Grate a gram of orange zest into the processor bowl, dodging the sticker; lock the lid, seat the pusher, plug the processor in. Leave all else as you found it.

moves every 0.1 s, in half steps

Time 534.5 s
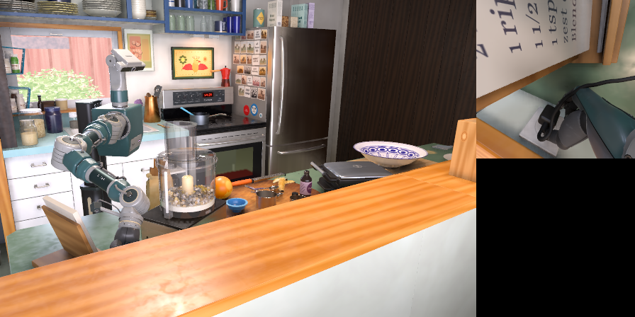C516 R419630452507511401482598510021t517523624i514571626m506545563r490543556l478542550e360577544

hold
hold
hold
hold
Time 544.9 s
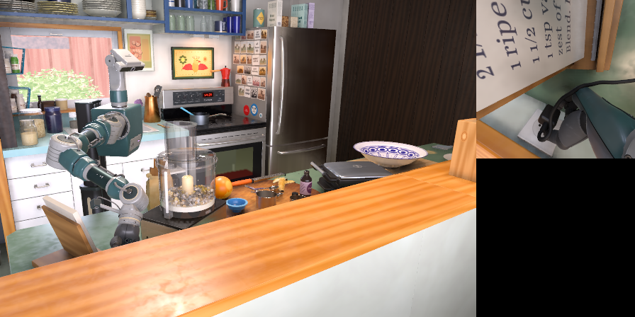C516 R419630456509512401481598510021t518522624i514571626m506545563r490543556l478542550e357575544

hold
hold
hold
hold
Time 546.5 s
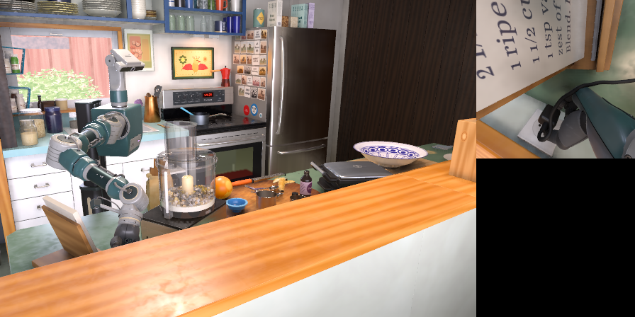C516 R419630456509512401481598510021t518522624i514571626m506545563r490543556l478542550e357575544

hold
hold
hold
hold
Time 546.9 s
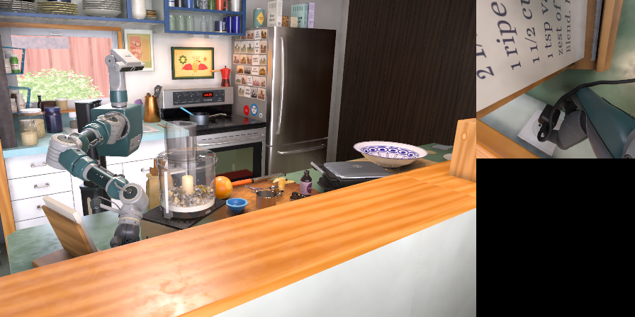C516 R419630456509512401481598510021t518522624i514571625m506545563r490543556l478542550e357575544

hold
hold
hold
hold
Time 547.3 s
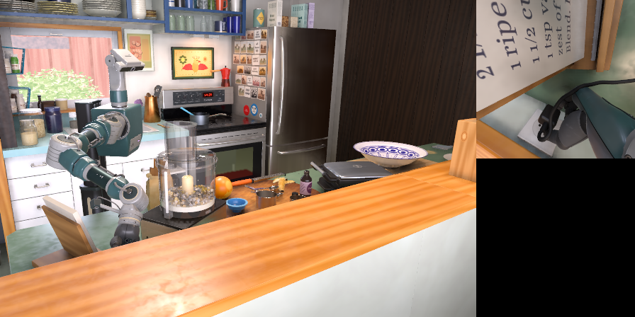C516 R419630456509512401481598510021t518522624i514571626m506545563r490543556l478542550e357575544

hold
hold
hold
hold
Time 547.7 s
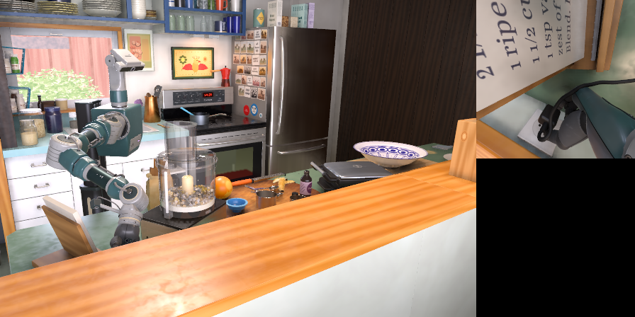C516 R419630456509512401481598510021t518522624i514571625m506545563r490543556l478542550e357575544

hold
hold
hold
hold
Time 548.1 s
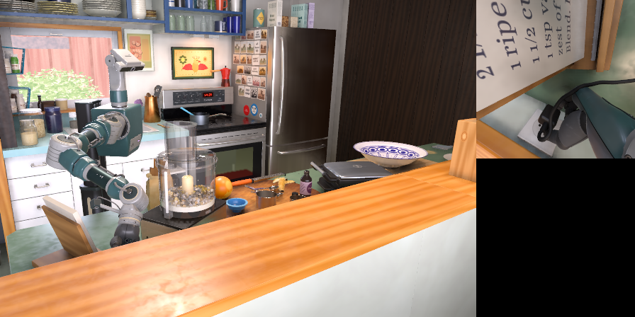C516 R419630456509512401481598510021t518522624i514571626m506545563r490543556l478542550e357575544

hold
hold
hold
hold
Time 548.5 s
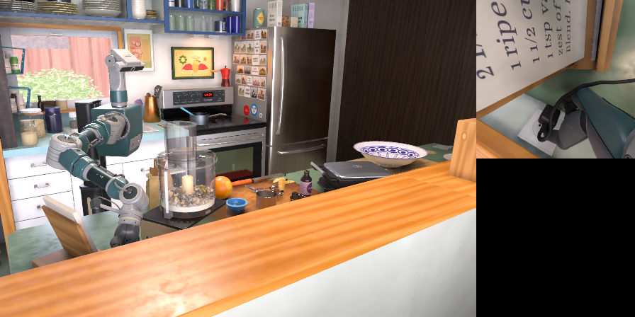C516 R419630456509512401481598510021t518522624i514571625m506545563r490543556l478542550e357575544

hold
hold
hold
hold
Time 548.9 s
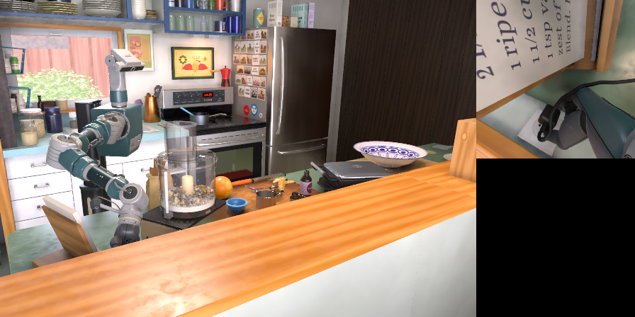C516 R419630456509512401481598510021t518522624i514571625m506545563r490543556l478542550e357575544

hold
hold
hold
hold
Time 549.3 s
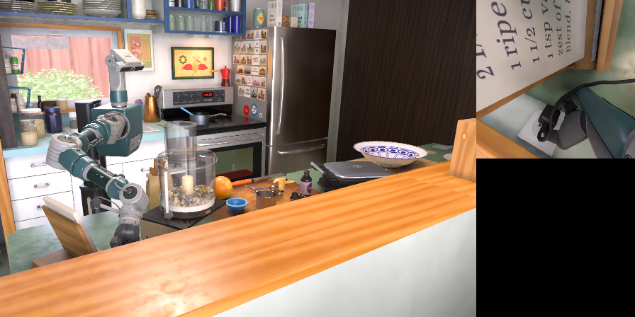C516 R419630456509512401481598510021t518522624i514571625m506545563r490543556l478542550e357575544

hold
hold
hold
hold
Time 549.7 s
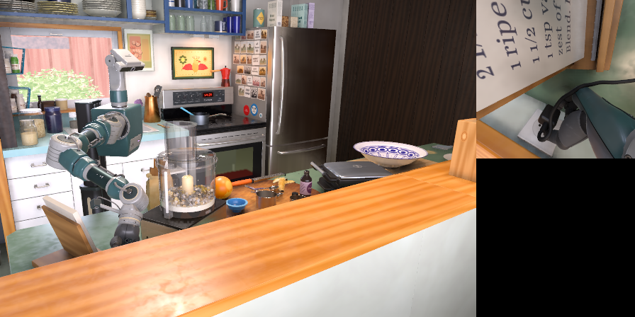C516 R419630456509512401481598510021t518522624i514571625m506545563r490543556l478542550e357575544

hold
hold
hold
hold
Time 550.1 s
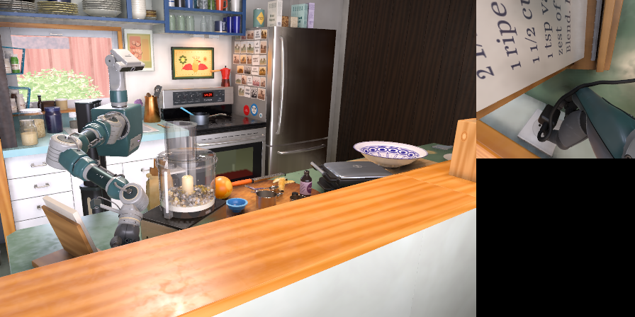C516 R419630456509512401481598510021t518522624i514571625m506545563r490543556l478542550e357575544

hold
hold
hold
hold
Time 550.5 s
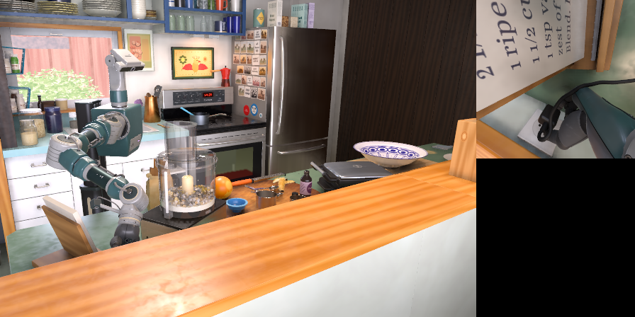C516 R419630456509512401481598510021t518522624i514571626m506545563r490543556l478542550e357575544

hold
hold
hold
hold
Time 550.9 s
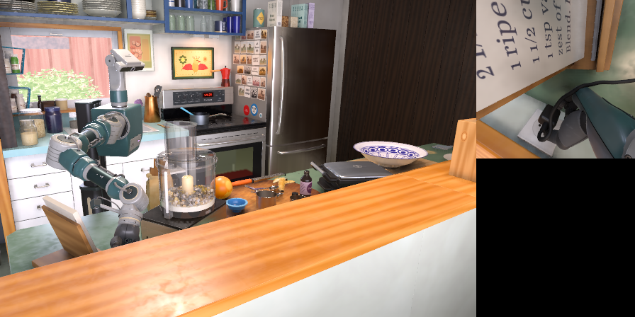C516 R419630456509512401481598510021t518522624i514571625m506545563r490543556l478542550e357575544

hold
hold
hold
hold
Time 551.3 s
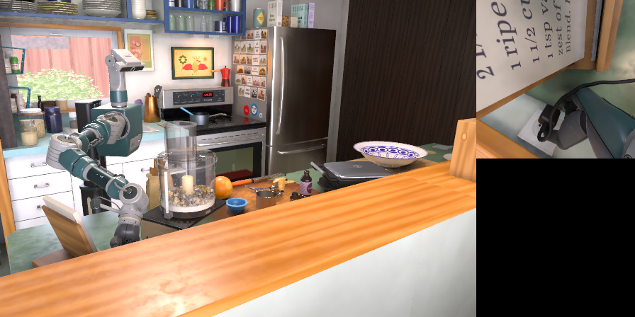C516 R419630456509512401481598510021t518522624i514571625m506545563r490543556l478542550e357575544

hold
hold
hold
hold
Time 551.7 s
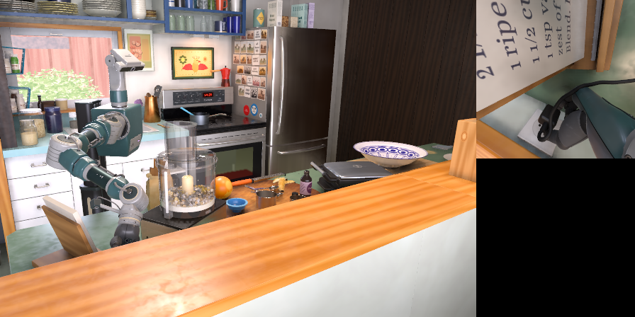C516 R419630456509512401481598510021t518522624i514571626m506545563r490543556l478542550e357575544

hold
hold
hold
hold
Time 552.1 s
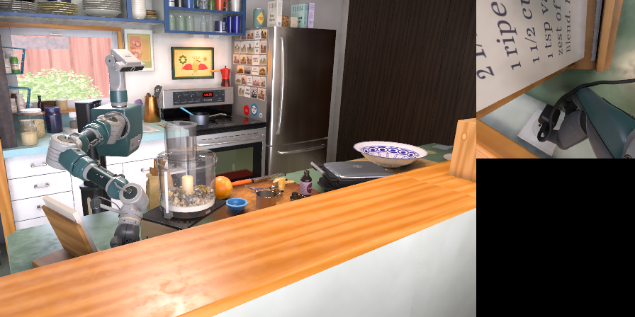C516 R419630456509512401481598510021t518522624i514571625m506545563r490543556l478542550e357575544

R498498503499502497500
R493500503498510489500
R488504504496520478500
R484506506494524472500
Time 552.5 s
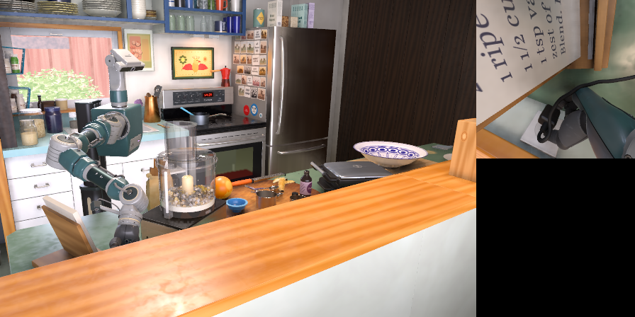C516 R417630456502509400491599509021t518522624i514571625m506545563r490543556l478542550e357576544

R484504506496524471500
R485504504496526471500
R485504504494526472500
R488504504495526475500
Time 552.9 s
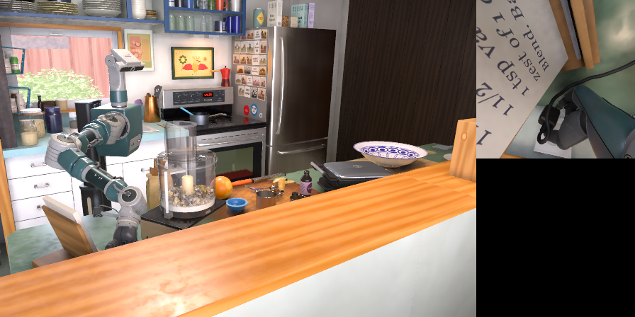C516 R414632457484507401514599504021t517522624i514571625m506545563r490543556l478542550e356575544

R488504504496526473500
R489504502494526472500
R489504502493526474500
R491504503493528474500
